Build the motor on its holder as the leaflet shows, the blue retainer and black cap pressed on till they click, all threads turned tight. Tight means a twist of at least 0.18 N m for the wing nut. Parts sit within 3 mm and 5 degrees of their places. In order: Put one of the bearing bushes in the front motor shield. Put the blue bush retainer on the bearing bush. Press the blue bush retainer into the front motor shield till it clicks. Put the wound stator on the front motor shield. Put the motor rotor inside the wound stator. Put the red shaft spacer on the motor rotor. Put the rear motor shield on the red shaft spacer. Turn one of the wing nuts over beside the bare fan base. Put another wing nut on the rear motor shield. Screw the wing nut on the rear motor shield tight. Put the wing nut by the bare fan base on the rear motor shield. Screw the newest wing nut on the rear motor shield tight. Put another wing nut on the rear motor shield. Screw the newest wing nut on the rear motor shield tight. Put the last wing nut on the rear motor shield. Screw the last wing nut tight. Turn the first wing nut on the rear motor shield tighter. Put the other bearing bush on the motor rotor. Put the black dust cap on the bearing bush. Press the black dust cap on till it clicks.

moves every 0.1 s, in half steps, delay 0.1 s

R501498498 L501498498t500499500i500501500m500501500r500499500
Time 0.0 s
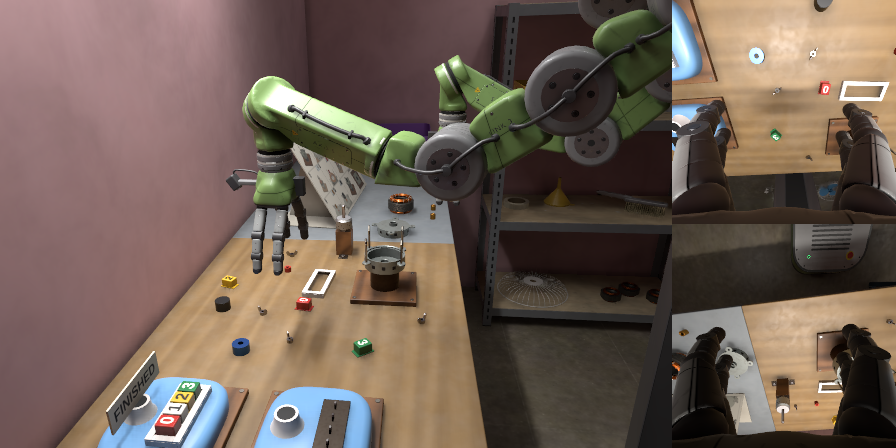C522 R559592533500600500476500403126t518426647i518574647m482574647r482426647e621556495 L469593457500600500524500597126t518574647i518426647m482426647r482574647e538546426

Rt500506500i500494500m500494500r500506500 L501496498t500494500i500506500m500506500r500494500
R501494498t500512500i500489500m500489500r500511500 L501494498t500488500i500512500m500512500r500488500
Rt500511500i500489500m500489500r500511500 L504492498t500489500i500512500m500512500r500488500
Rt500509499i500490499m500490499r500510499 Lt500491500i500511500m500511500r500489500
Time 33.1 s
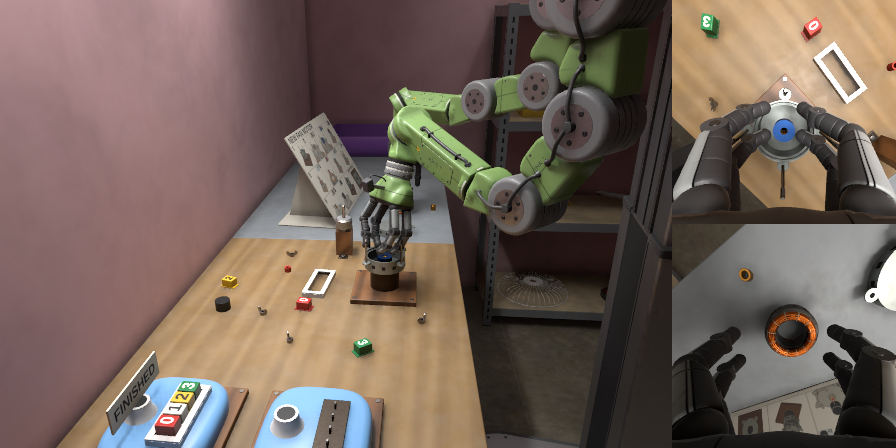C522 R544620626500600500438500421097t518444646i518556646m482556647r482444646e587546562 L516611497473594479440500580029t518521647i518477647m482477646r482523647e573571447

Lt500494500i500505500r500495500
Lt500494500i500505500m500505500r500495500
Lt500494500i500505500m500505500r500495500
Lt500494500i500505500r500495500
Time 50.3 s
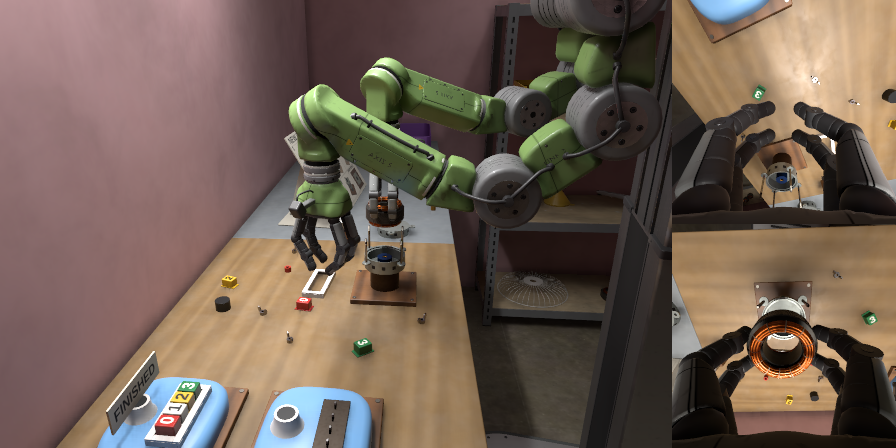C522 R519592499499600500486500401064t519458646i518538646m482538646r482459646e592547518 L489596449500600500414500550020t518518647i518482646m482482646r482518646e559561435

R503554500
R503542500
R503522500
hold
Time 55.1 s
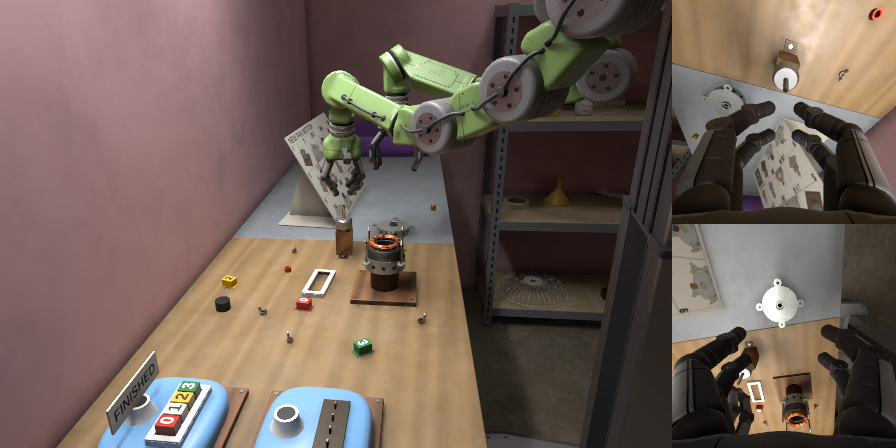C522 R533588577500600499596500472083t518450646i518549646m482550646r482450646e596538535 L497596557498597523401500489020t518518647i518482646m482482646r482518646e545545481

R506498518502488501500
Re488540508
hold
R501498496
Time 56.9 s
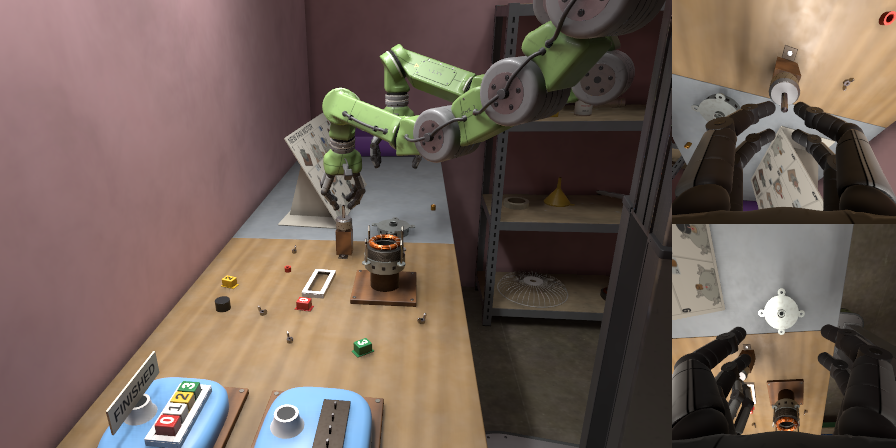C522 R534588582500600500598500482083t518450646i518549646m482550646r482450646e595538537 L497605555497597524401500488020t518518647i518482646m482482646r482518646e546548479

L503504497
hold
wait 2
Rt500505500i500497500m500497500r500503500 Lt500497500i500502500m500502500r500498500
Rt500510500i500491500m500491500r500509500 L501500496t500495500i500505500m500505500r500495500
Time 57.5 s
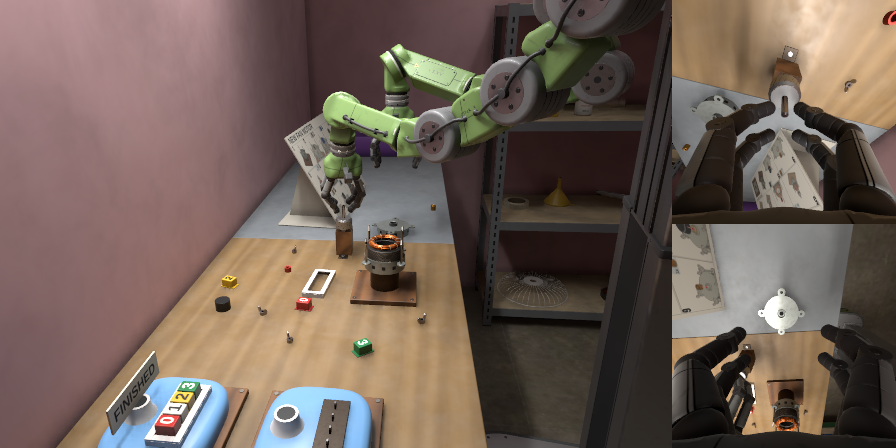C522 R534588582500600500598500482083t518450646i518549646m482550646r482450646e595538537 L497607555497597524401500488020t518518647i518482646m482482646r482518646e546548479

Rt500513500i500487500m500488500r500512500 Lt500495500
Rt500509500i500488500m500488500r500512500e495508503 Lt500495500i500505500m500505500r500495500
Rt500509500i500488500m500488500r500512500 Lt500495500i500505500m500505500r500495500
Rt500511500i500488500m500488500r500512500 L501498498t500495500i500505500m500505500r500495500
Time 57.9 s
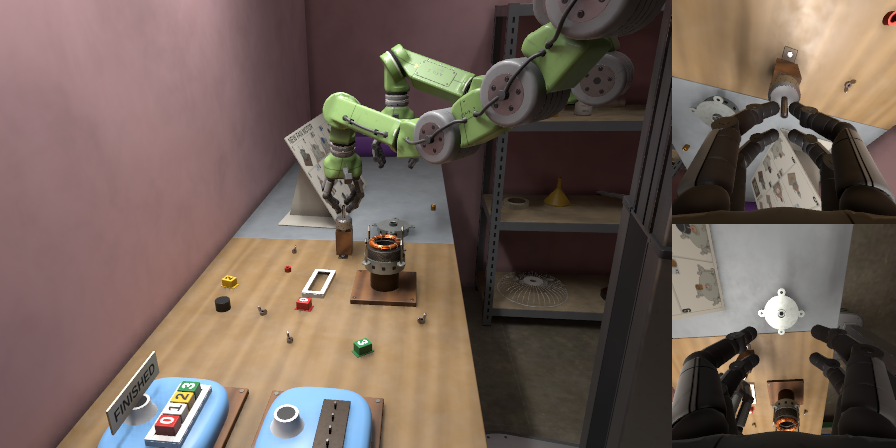C522 R534588582500600499598500482058t518463646i518537646m482538646r482462646e595538537 L497608555497597524401500488008t518512647i518488647m482487647r482512646e546549479

Rt500511500i500488500m500488500r500512500 Lt500499500i500505500m500505500r500495500
Rt500501500i500497500m500497500r500503500 Lt500501500i500500499m500505500r500495500
Rt500506499i500490498m500489498r500511498 Li500500499m500505500r500495500
Rt500504500i500497500m500496500r500504500 Lt500491496i500509496m500507496r500493496
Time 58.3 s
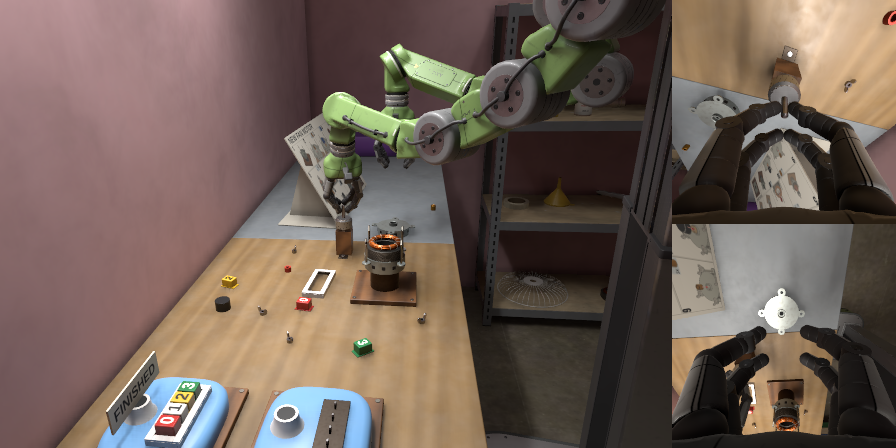C522 R534588582500600500598500482039t518472646i518526646m482527646r482473647e595539537 L496608555497597524401500488006t518511647i518489647m482493647r482507647e546549479

Rt500505499i500493498m500493498r500507498 Lt500486494i500519492m500515492r500485492
Rt500500501i500501501m500501501r500499501 Lt500482491i500525487m500521487r500479487
Rt500502500i500497500m500496500r500504500 Lt500483492i500524488
Rt500508498i500489497m500489497r500511497 Lm500519489r500481489
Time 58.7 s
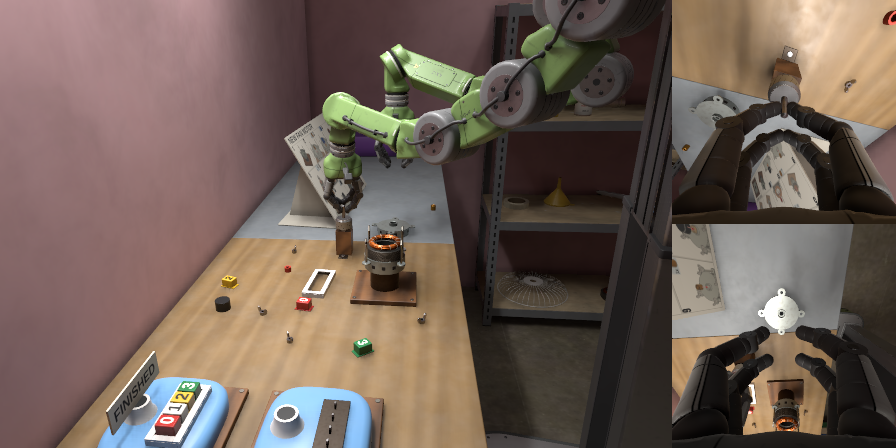C522 R534588582500600500598500482028t518477646i518521645m482521645r482479645e595539537 L496608555497597524401500488002t518509646i518491646m482495645r482505645e546549479

Rt500500501i500501501m500501501r500499501 Lt500484492
Rt500498501m500505501r500495501
L503496497
L504496495
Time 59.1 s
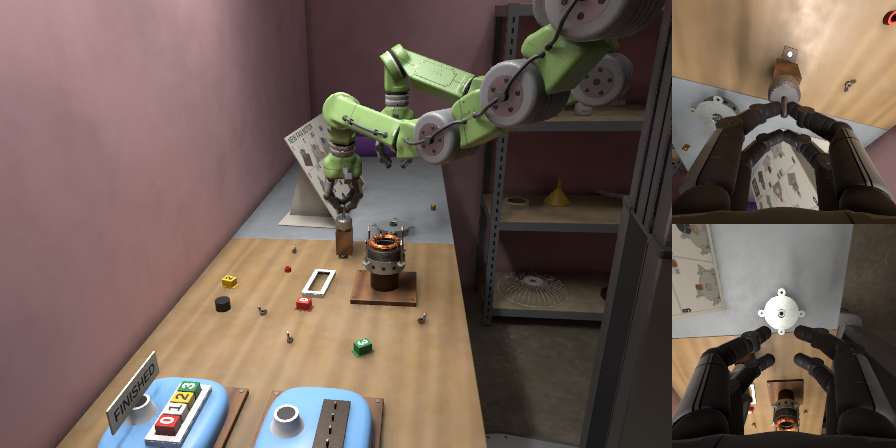C522 R534588582500600500598500482025t518479647i518519646m482519646r482481646e595539537 L496608555497597524401500488002t518509646i518491646m482495645r482505645e546549479

hold
Ri500501500
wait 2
L501480498
L501460498
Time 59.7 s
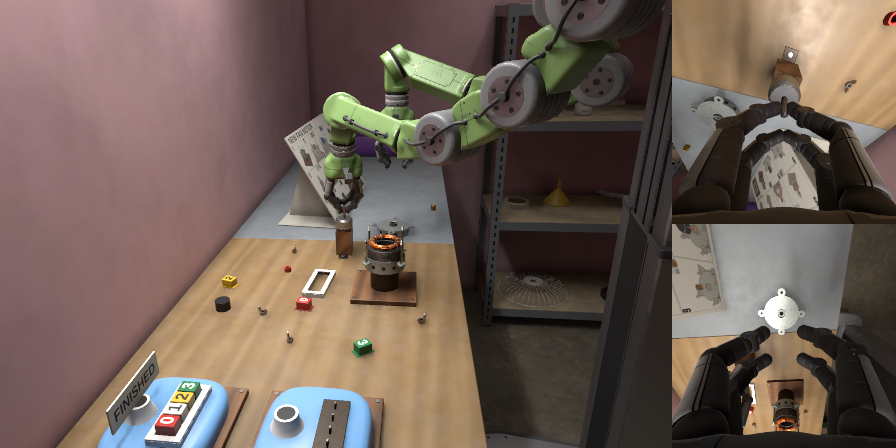C522 R534588582500600500598500482029t518477647i518523647m482523646r482477646e595539537 L497608555497597524401500488002t518509646i518491646m482495645r482505645e546549479

L501438498
L503424497
L503416497
L504418493
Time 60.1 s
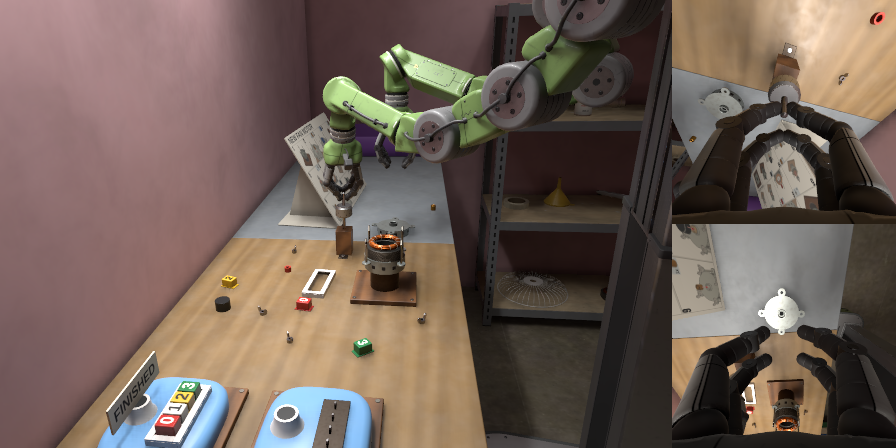C522 R534588582500600499598500482030t518477647i518523647m482523646r482477646e595539537 L497597555497597524401500488002t518509646i518491646m482495645r482505645e546547479

L508426478498496499500
L515436460498490499500
L524450439500484500500
L528462425500480500500
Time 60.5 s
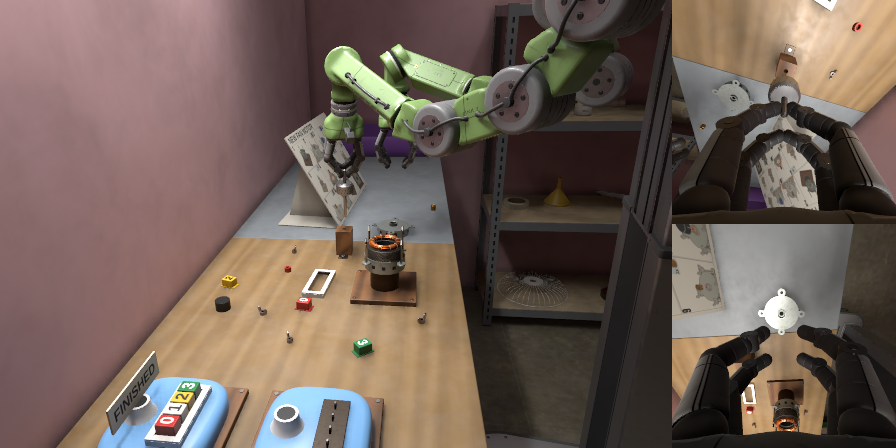C522 R534588582500600499598500482030t518477647i518523647m482523646r482477646e595539537 L498582551496597524401500484002t518509646i518491646m482495645r482505645e546546478

L532468417498476499500
L532468417498476499500
L530470419498478499500
L529472420498478499500
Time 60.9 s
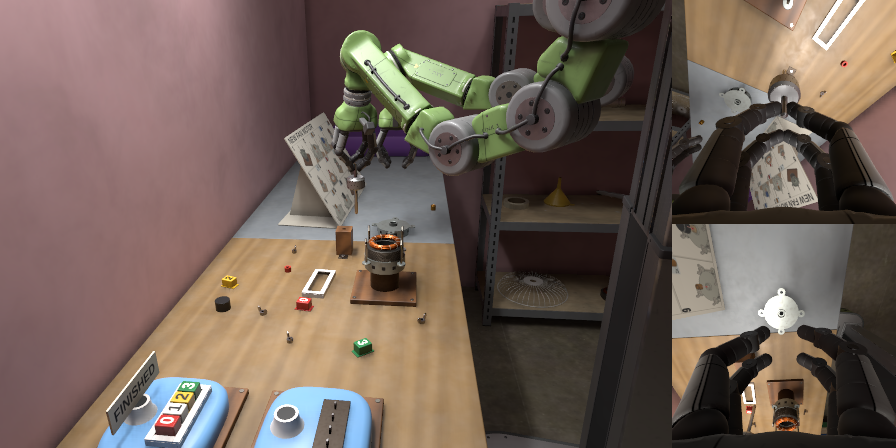C522 R534588582500600499598500482030t518477647i518523647m482523646r482477646e595539537 L504575536492597524405500469002t518509646i518491646m482495645r482505645e552552468

L530472419498476499500
L529472418497476497500
L529476420497478497500
L528486425498480499500
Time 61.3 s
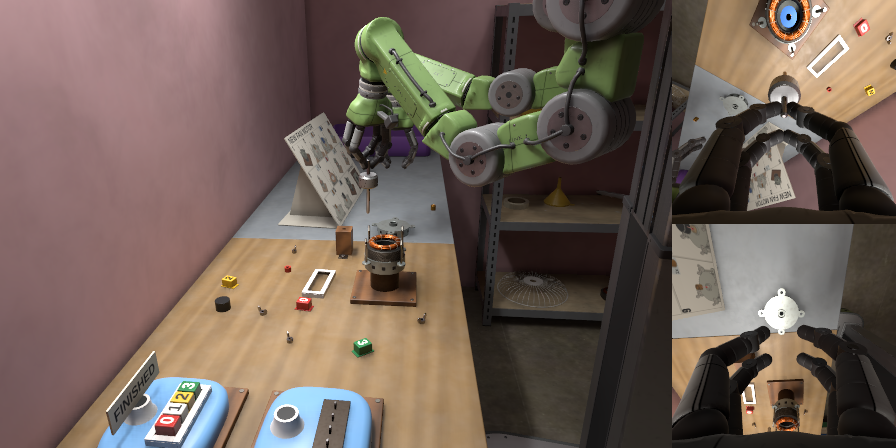C522 R534588582500600499598500482030t518477647i518523647m482523646r482477646e595539537 L509570521489597523410500456002t518509646i518491646m482495645r482505645e559553458

L522500438498484499500
L517512454498488499500
L511522470497492497500
L508528478497494500500
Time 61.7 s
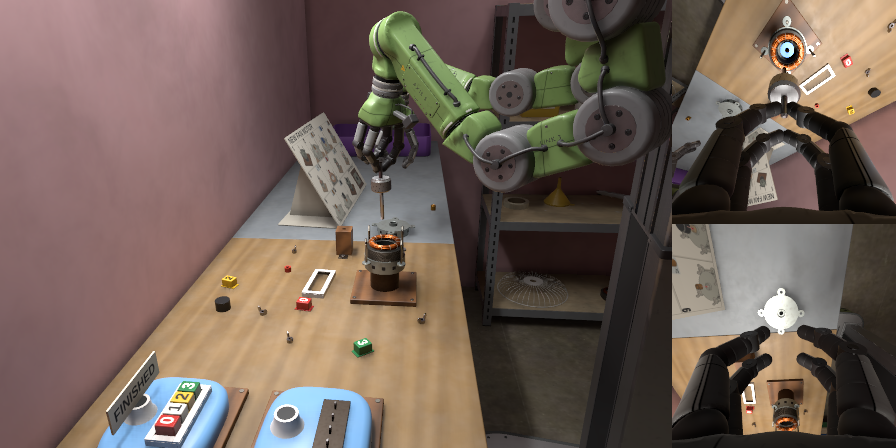C522 R534588582500600500598500482030t518477647i518523647m482523646r482477646e595539537 L514568508486597522417501445002t518509646i518491646m482495645r482505645e567553448

L506530484497496500500
L506530487498496499500
L505530491
L505530494
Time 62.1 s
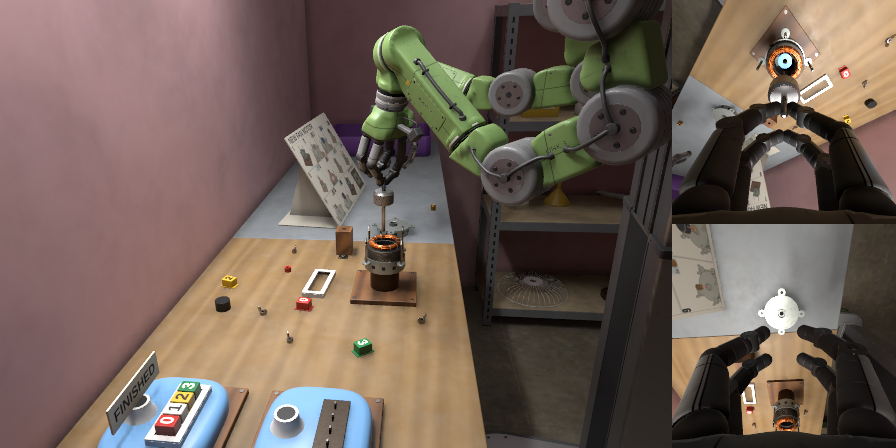C522 R533588582500600500598500482030t518477647i518523647m482523646r482477646e595539537 L516575504486597520419500441002t518509646i518491646m482495645r482505645e569558446

L503528497
L501526498
hold
L503504497
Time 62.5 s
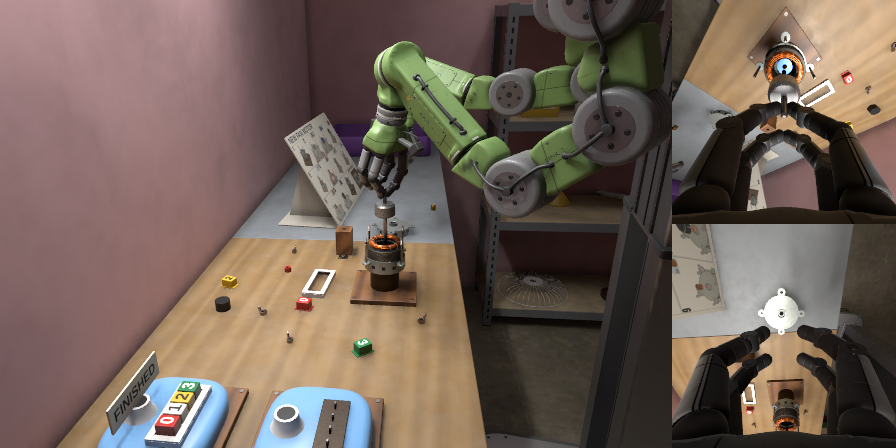C522 R534588582500600500598500482030t518477647i518523647m482523646r482477646e595539537 L516581503486597520420500440002t518509646i518491646m482495645r482505645e570562445

hold
hold
L501502498t500485493i500524487
L503508497
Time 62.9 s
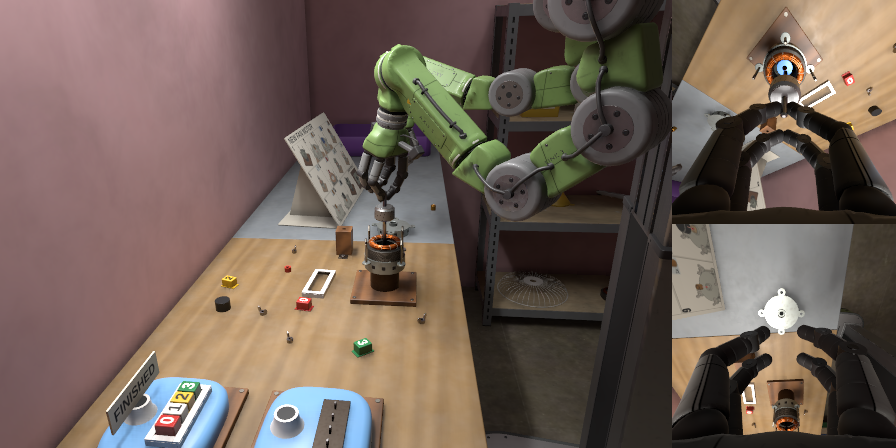C522 R534588582500600500598500482030t518477647i518523647m482523646r482477646e595539537 L516582503486597520420500441002t518509646i518491646m482495645r482505645e570563444

L503510497
L503512497e505504494
L501512496e505504494
L504512495e506504492
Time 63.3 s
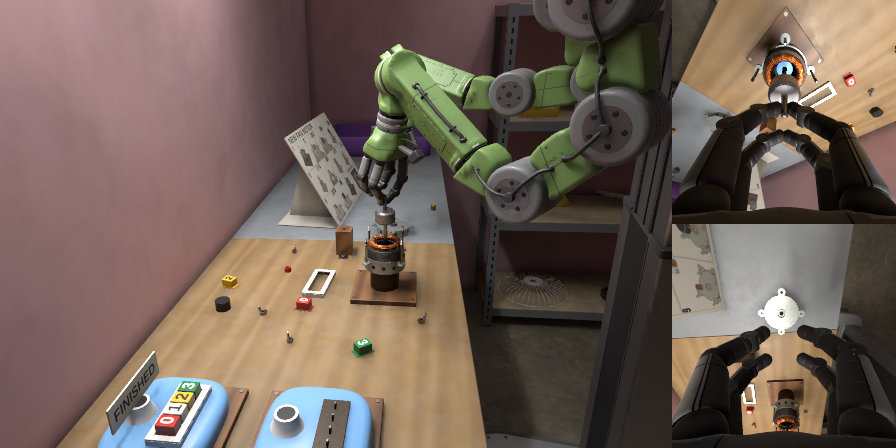C522 R534588582500600500598500482030t518477647i518523647m482523646r482477646e595539537 L516584503486597520420500440002t519509647i518491646m482495645r482505645e571564444

L503510497e505506494
L501510498
L501512498
L501510498
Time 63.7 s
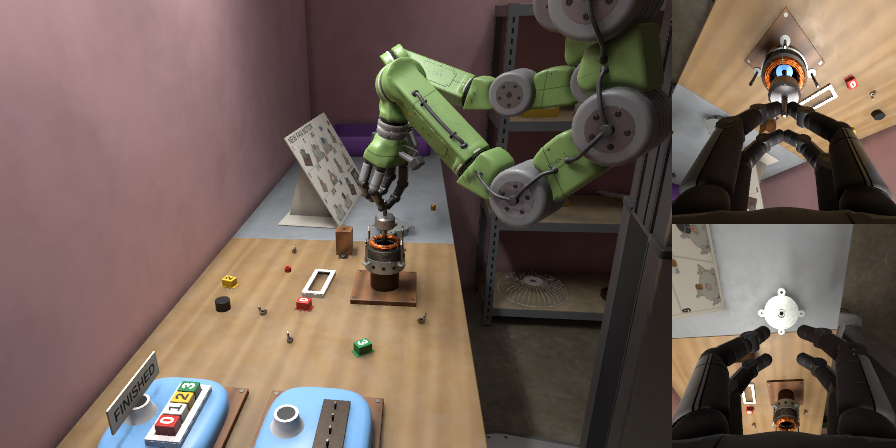C522 R534588582500600500598500482030t518477647i518523647m482523646r482477646e595539537 L516588503486597519420500441002t519509647i518491646m482495645r482505645e572565443

hold
hold
hold
L504498498
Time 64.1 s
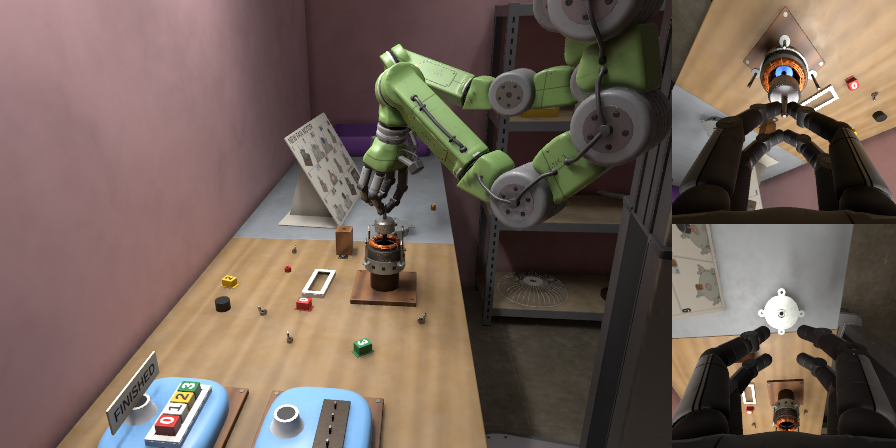C522 R534588582500600500598500482030t518477647i518523647m482523646r482477646e595539537 L516589503486597519420500441002t519509647i518491646m482495645r482505645e572566442

L504500498
L501514498
L501528498500500503500
L501540498
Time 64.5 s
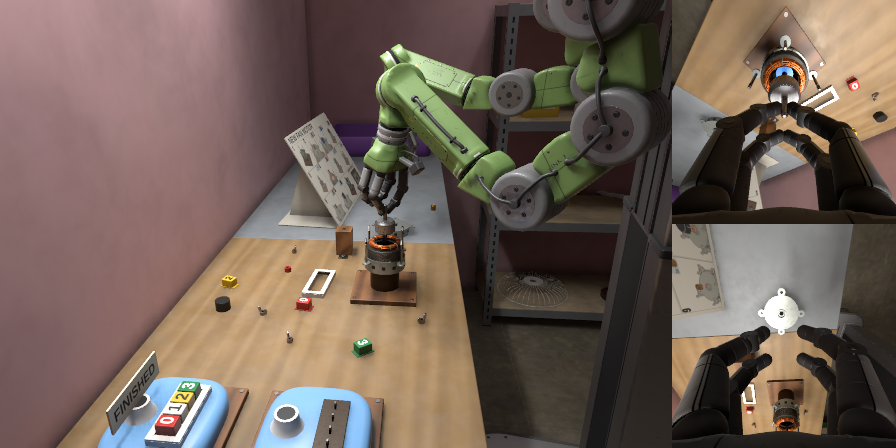C522 R534588582500600500598500482030t518477647i518523647m482523646r482477646e595539537 L516590503486597520420501441002t519509647i518491646m482495645r482505645e572567442

L503544500
L503540500
L503530500
L503522500
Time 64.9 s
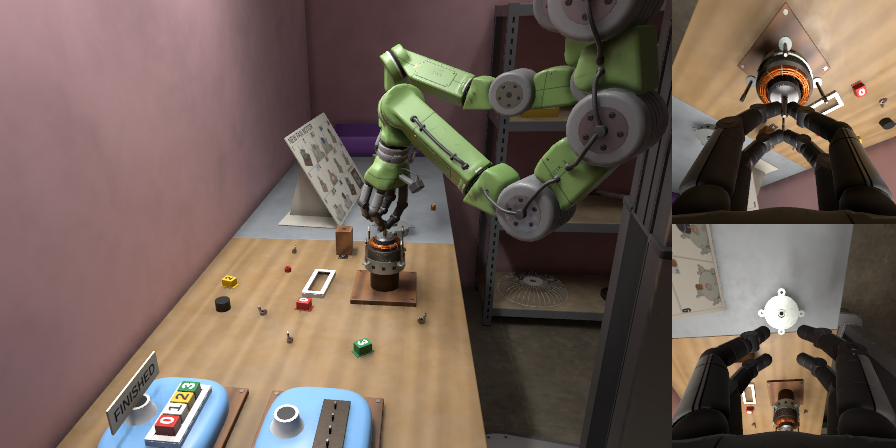C522 R534588582500600500598500482030t518477647i518523647m482523646r482477646e595539537 L516599503485597519420500440002t519509647i518491646m482495645r482505645e575570440

L501518498
L503510497
L503502497
hold
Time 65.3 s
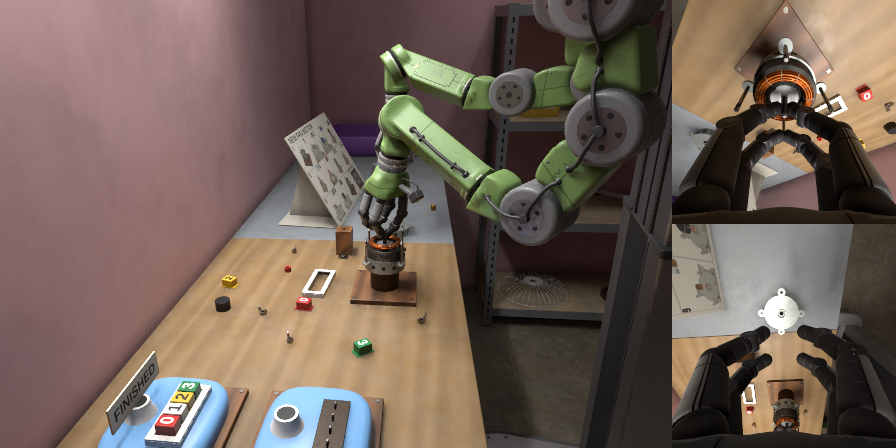C522 R534588582500600500598500482030t518477647i518523647m482523646r482477646e595539537 L516604503485597520420499440002t519509647i518491646m482495645r482505645e575571439

hold
L501500498t500492496i500513494m500510495r500490495
R498500496501498498500e496506502 L501498498t501500500i500501500m500501500r500499500
R489504488501492498500e490514500 L501478498t500501500i500499500m500499500r500501500
R474512478504484498500e486522499 L498458496501500498500
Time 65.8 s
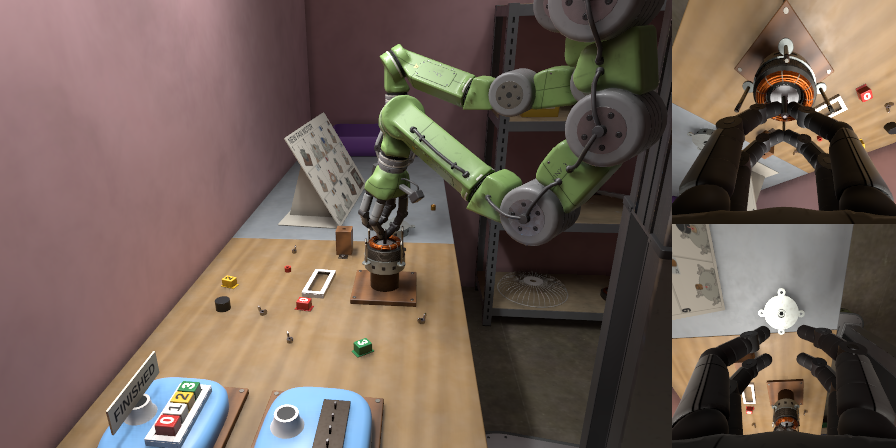C522 R534588582500600500598500482030t518477647i518523647m482523646r482477646e595539537 L516604503485597520420499440003t519510647i518491646m482494645r482505645e575572439

R454518465506472499500e478532495 L482448480500502497500t500500499i500500499m500500499r500500499
R438526452508462499500e472534493 L465456461497504497500t500501500i500499500m500498500r500502500
R431530446510456500500e470526489 L443484440495506496500t500507500i500492500m500491500r500509500
R428532443510454503500e470516486 L426514424495508496500t500507500m500490501r500510501
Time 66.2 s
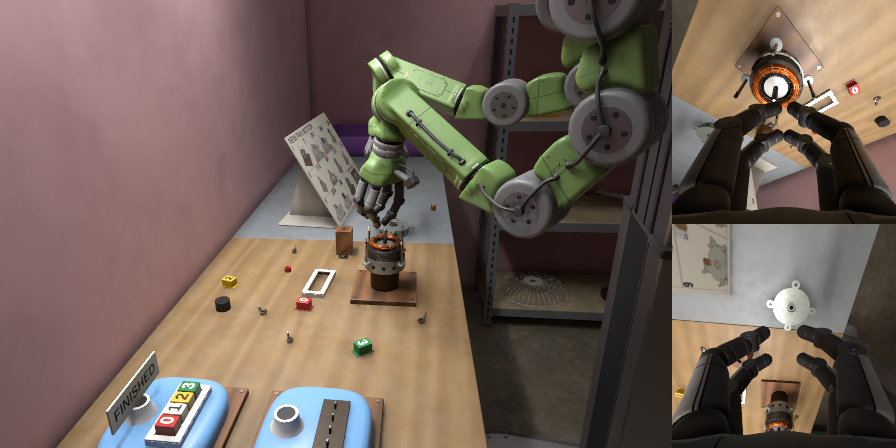C522 R526591577501600503600499497030t518477647i518523647m482523646r482477646e590545537 L514596501486597520419500441005t519511646i518490646m482493646r482507646e572568441

R426534442509454505500 L419532413494510498500
R426534442509454505500 L419534413494510498500
R426534442509454505500 L420534414493510496500
R428532443509454508500 L419534416491510498500r500501500
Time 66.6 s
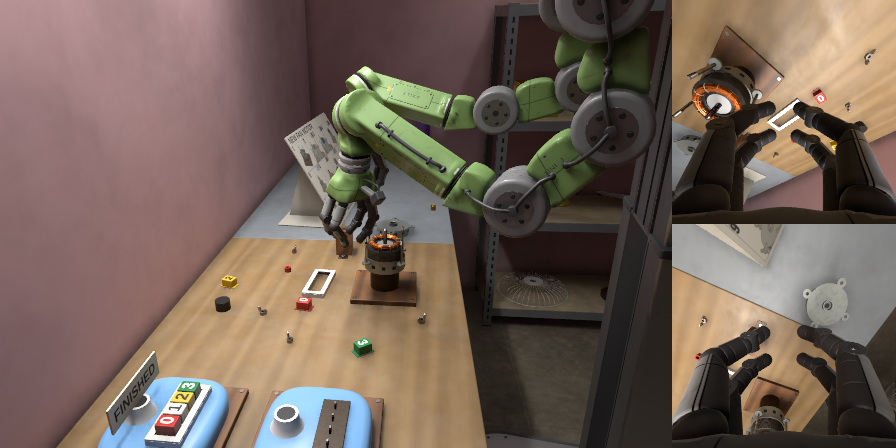C522 R511598566498600510595499530030t518477647i518523647m482523646r482477646e583548534 L499599485490598517416501447019t519518647i518483646m482483646r482516646e566567439

R428534443509454508500 L419534416491508498500
R426534445508454509500 L419532416493508499500
R426534445508452509500 L424534419493508499500
R428532446508452509500 L433538430493508499500
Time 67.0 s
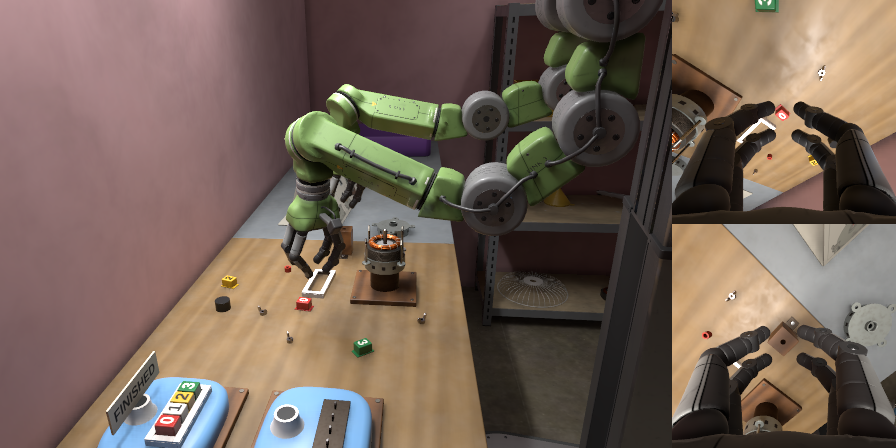C522 R495606554491598515581498559030t518477647i518523647m482523646r482477646e576550530 L482606467494599513412501452020t519518647i518482646m482483646r482518646e555565437

R428532446505454509500 L457550452
R428532446504454511500 L478560474497502500500
R429534447504454511500 L494558492499502502500
R431534449503454513500 L500546500
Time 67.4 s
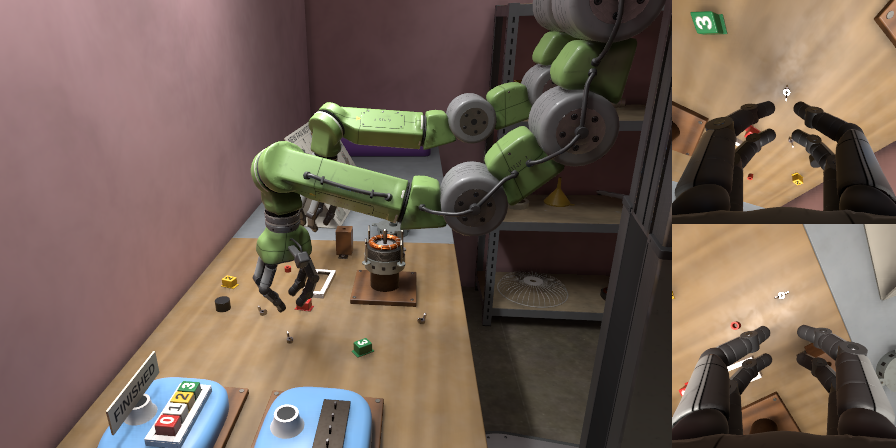C522 R477614541480597514553499585030t518477647i518523647m482523646r482477646e567550527 L469618454497599510410501457020t519518647i518482646m482483646r482518646e547564435

R434530451503456513500 L503524503
R439528455501458511500 L503508503
R451520465501468508500
R468514479499478507500
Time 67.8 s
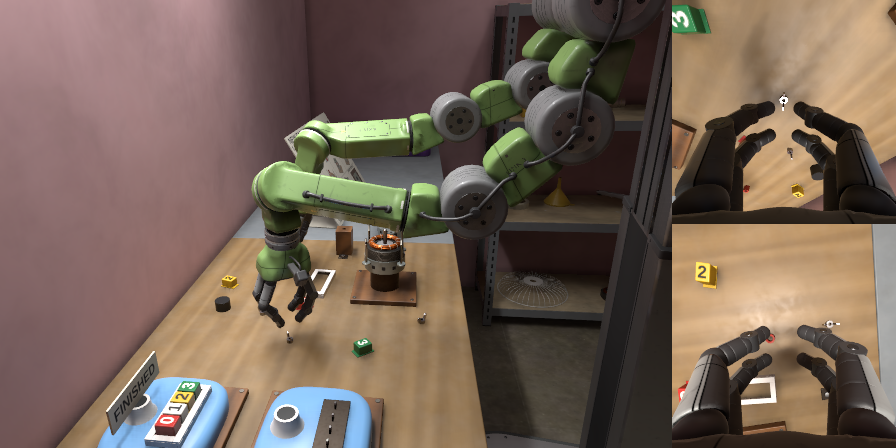C522 R464620531471595510528499596030t518477647i518523647m482523646r482477646e558548524 L469624454496599509410501457020t519518647i518482646m482483646r482518646e548565435

R485506490 L504498501
hold
hold
hold
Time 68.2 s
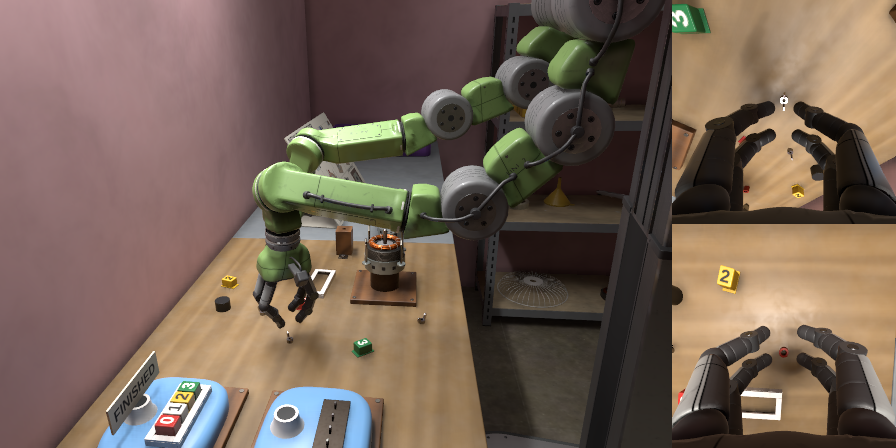C522 R458623527466594506515499599030t518477647i518523647m482523646r482477646e555547524 L469624454496599509410500457020t519518647i518482646m482483646r482518646e548565435

hold
hold
R503500503
R503500505 L500500503
hold
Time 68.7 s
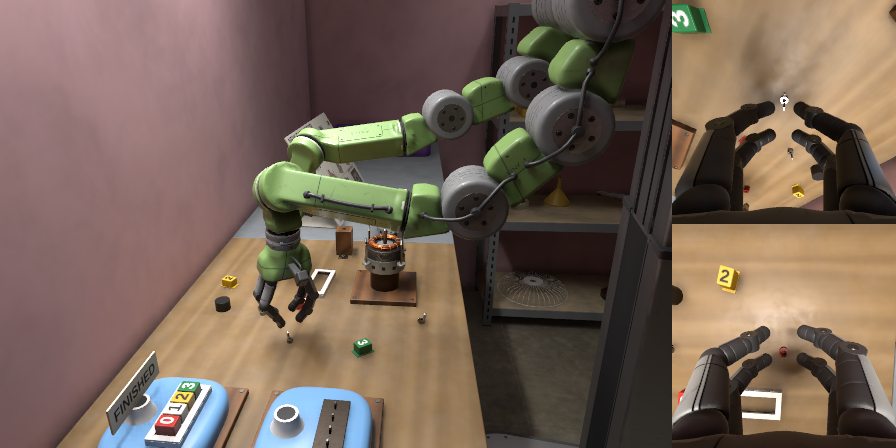C522 R458623527466594505515500599030t518477647i518523647m482523646r482477646e555547524 L469624454496599509410500457020t519518647i518482646m482483646r482518646e548565435

hold
hold
R504520498
R504542495 L503498500
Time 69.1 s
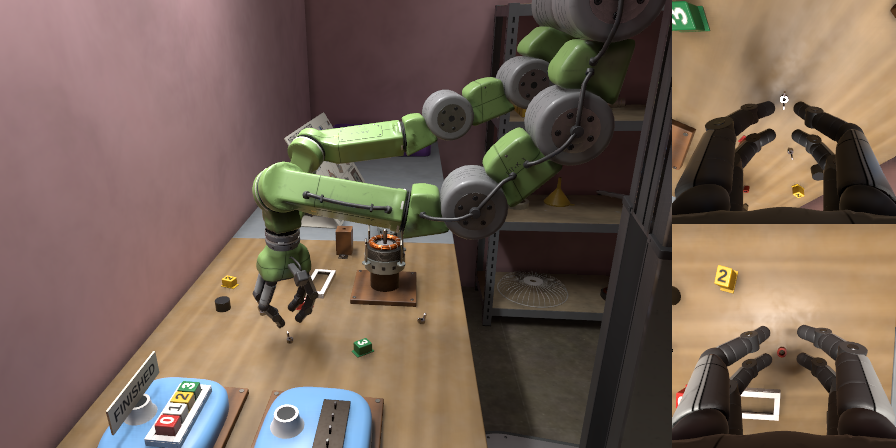C522 R458623528466594505515500599030t518477647i518523647m482523646r482477646e555547524 L469624454496599509410500457020t519518647i518482646m482483646r482518646e548565435

R505550494
R504542495
R504526498
hold
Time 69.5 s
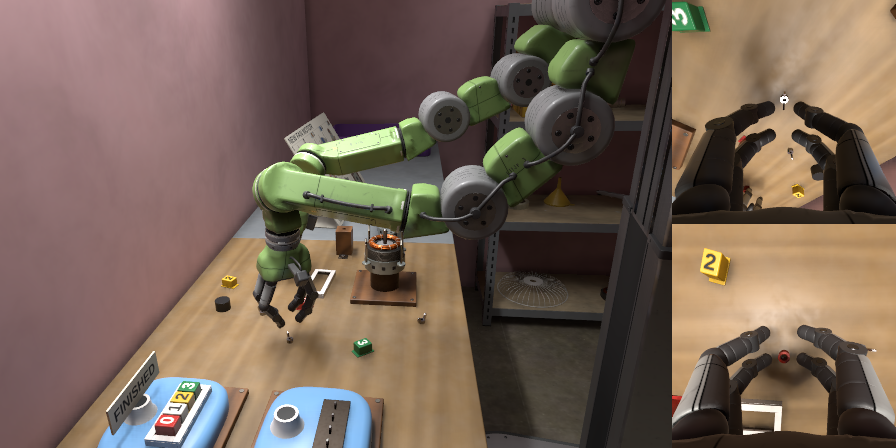C522 R458632526466594505515500599030t518477647i518523647m482523646r482477646e553548524 L469624454496599509410500457020t519518647i518482646m482483646r482518646e548565435

R504498501
hold
Rt500503500i500497500m500498500r500502500
R502498501500498500500t500505500i500494500m500496500r500505500
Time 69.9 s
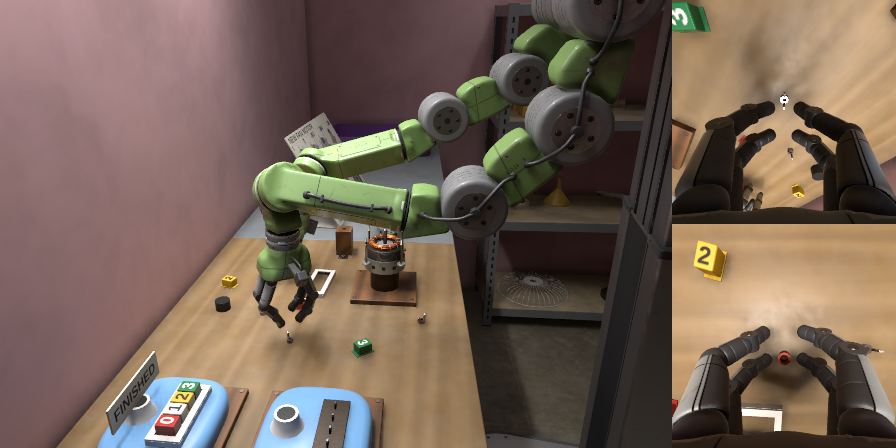C522 R458634526466594505515500599030t518477647i518523647m482523646r482477646e553548524 L469624454496599509410500457020t519518647i518482646m482483646r482518646e548565435

Rt500505500m500496500
Rt500505500i500494500m500496500r500505500
Rt500505500i500494500m500496500r500505500
Rt500505500i500494500m500496500
